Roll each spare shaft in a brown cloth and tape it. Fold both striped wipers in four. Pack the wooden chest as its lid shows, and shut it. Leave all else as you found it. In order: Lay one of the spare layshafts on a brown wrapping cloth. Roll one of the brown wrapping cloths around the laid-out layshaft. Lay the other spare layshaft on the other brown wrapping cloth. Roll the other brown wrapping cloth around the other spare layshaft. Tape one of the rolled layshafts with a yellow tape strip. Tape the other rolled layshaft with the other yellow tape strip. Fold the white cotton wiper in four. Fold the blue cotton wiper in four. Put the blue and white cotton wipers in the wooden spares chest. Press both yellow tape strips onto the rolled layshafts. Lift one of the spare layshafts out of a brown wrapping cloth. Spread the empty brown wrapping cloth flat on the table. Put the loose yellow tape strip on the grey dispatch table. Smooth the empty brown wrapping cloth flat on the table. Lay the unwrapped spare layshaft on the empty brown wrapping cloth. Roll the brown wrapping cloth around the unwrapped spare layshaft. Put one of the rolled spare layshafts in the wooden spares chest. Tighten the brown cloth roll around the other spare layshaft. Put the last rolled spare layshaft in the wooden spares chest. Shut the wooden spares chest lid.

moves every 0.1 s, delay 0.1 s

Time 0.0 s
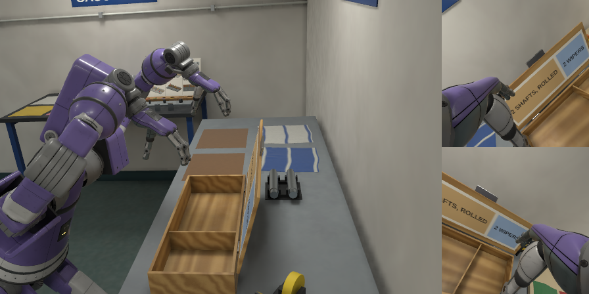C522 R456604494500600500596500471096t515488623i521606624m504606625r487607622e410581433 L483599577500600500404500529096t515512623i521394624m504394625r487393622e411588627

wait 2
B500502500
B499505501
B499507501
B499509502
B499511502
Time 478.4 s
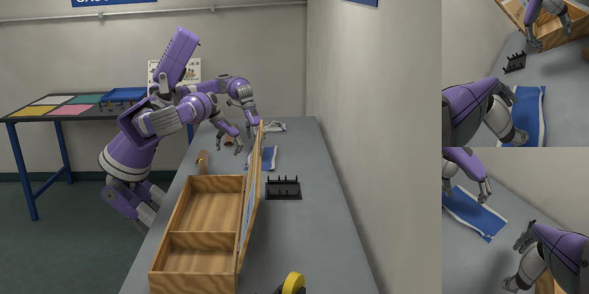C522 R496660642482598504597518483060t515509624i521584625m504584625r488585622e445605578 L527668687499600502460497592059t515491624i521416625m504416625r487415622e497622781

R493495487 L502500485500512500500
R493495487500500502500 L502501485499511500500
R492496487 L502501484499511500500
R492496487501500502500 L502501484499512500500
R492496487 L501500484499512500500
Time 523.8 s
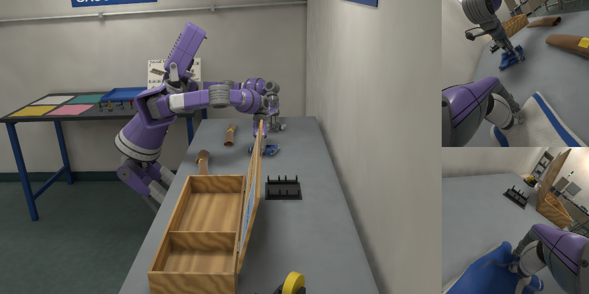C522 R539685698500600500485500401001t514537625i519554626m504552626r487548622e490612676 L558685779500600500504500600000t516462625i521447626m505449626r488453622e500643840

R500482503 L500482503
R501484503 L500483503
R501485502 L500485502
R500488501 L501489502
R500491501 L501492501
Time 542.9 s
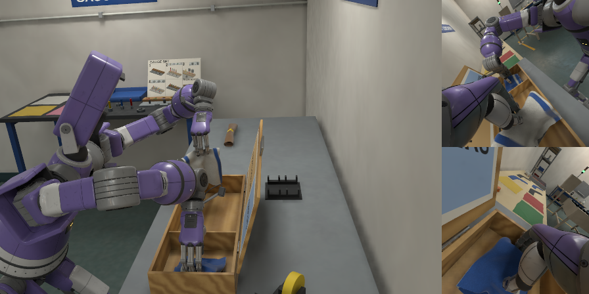C522 R472677480501600504489504401059t515510624i521583625m504584626r487584622e435602447 L472634574500600500512500599000t516462625i521447626m505450626r488453622e432624638

hold
hold
R500500500498500501500
R500500500496500501500
R500499499492500501500
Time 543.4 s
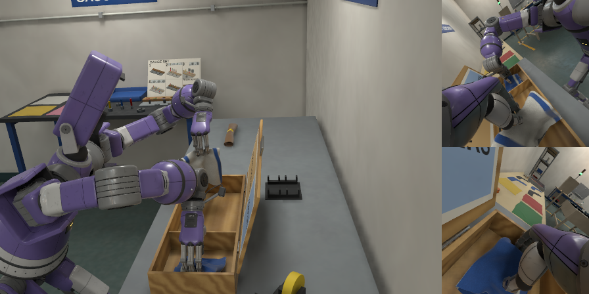C522 R472677480500600501489501401059t515510624i521583625m504584626r487584622e435602448 L472634574500600500512500599000t516462625i521447626m505450626r488453622e432624638

R500499498490500501500
R500498497487500502500
R499496495486500502500
R499487492487500502500e503489517
R499477489490500501500e496477514
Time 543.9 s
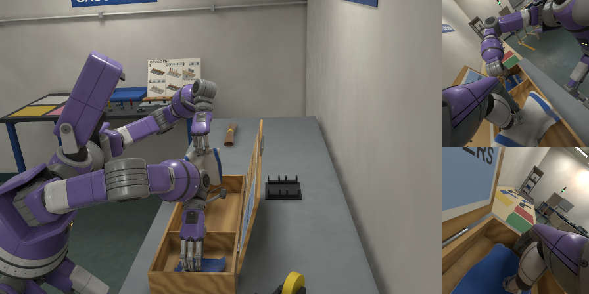C522 R472675477498598481489481402059t515510624i521583625m504584626r487584622e438601456 L472634574500600500512500599000t516462625i521447626m505450626r488453622e432624638

R497471486496499501500e488474500
R496471483501497500500e482477486
R494473477505495500500e475481471
R493476474507494499500e472490462
R492480472508492500500
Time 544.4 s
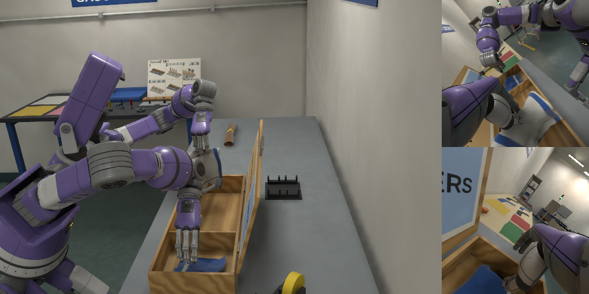C522 R470660467499598481495481402059t515510624i521584625m504584626r487584622e429589448 L472634574500600499512501599000t516462625i521447626m505450626r488453622e432624638

R492484471507490500500
R493487473506488500500
R493489474504486501500e469505466
R493491475503485501500e471514466
R493492476503485501500e471519467
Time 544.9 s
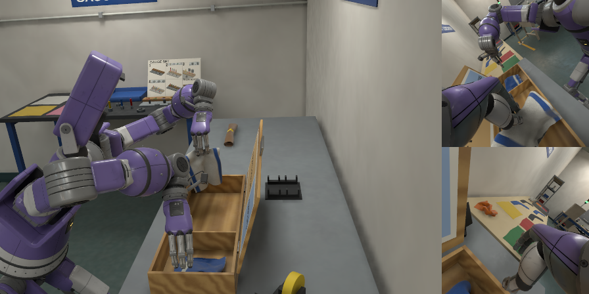C522 R468654454501600490515490402059t515510624i521584625m504584626r487584622e416589432 L472634574500600499512501599000t516462625i521447626m505450626r488453622e432624638

R493493476503486501500e470520470
R494493476503485501500e469523472
R494495477503485501500e470525475
R494496478503485501500e470524478
R494497480503487500500e472525481
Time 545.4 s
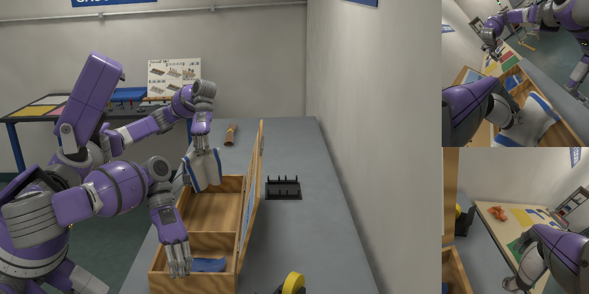C522 R465651442500600496541496409059t515510624i521584625m504584626r487584622e401600416 L472634574500600499512501599000t516462625i521447626m505450626r488453622e432624638

R495498483503489500500e478522487
R497500487502491501500e483515491
R498500492501494500500e489509495
R499500496501497500500e494506497
hold
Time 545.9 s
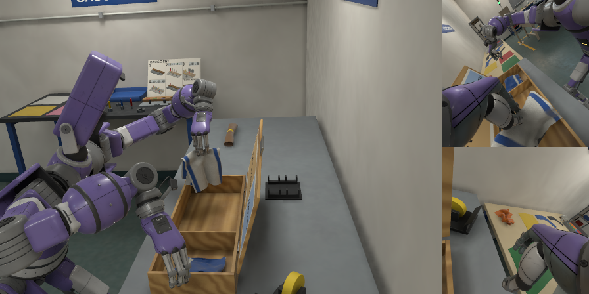C522 R463650436500600500555500417059t515510624i521584625m504584626r487584622e391610409 L472634574500600499512501599000t516462625i521447626m505450626r488453622e432623638

R500500500500500500500
hold
hold
hold
R500500500500499500500 L500500496
R500500499 L500500492501501500500
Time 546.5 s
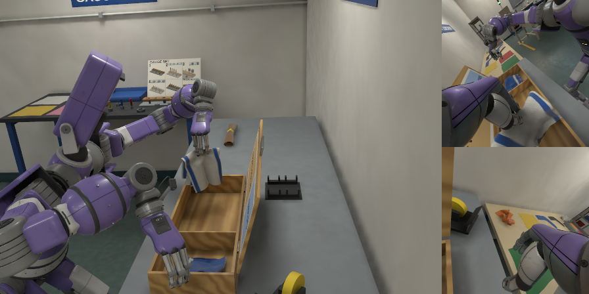C522 R463650436500600500556500417059t515510624i521584625m504584626r487584622e390610409 L472634573500600499512501599000t516462625i521447626m505450626r488453622e432624638

R499500499501498501500 L501500486502502500500
R499500498501497501500 L501501482502502499500
R499500498501495501500 L501501477502502499500
R499500498501495501500 L500501475503502499500
R499500498501495501500 L500502474503503499500
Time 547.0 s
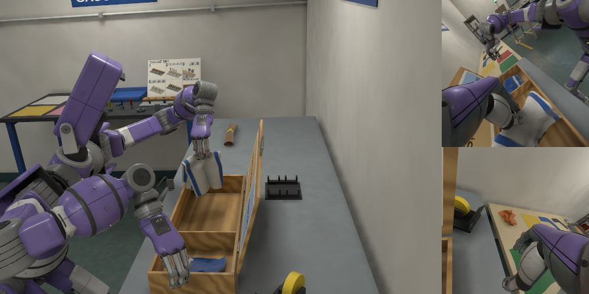C522 R463650435499600501561502420059t515510624i521584625m504584626r487584622e389611409 L473634565501600503515497599000t516462625i521447626m505450626r488453622e437623633

R499500498501495501500 L501503473503503499500
R498500498501495501500 L501503473503503499500
R498500498501495501500e497508498 L500503474503503499500e513494482
R499500498501495501500 L500504474503503499500
R499500498501495502500 L500504474503502499500
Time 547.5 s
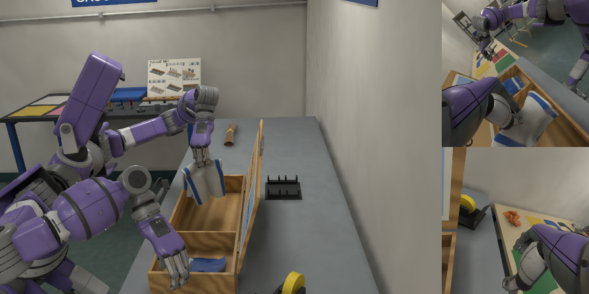C522 R462650434496600503568504427059t515510624i521584625m504584626r487584622e386614407 L474636550503600509521490597000t516462625i521447626m505450626r488453622e446621622

R499500499501495501500 L499504473503502499500
R499500498501495501500 L499504474503503499500
R498500498501495501500 L499505474503503499500
R498500498501495501500 L499506474503503499500
R499500498501495501500 L499507474502502499500
